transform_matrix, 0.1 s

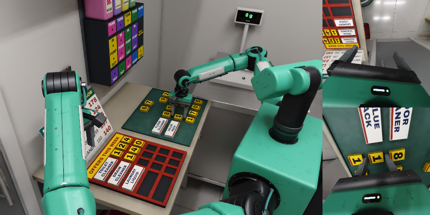R 545 -334 932, 0 0 -100, 97 26 0, 53. L 520 359 1211, 0 0 -100, 0 100 0, 110. Camera 65 701 1730, 41 -72 -56, -85 -52 5
right matrix: -0.259 0.966 0.003 0.545 0.966 0.259 0.000 -0.334 0.000 0.003 -1.000 0.932; gripper: 0.053
left matrix: -1.000 0.000 -0.002 0.520 0.000 1.000 0.001 0.359 0.002 0.001 -1.000 1.211; gripper: 0.110

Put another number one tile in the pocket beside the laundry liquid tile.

right matrix: -0.258 0.966 0.004 0.545 0.966 0.258 0.002 -0.334 0.000 0.005 -1.000 0.925
left matrix: -1.000 0.000 -0.002 0.520 0.000 1.000 0.000 0.359 0.002 0.000 -1.000 1.211
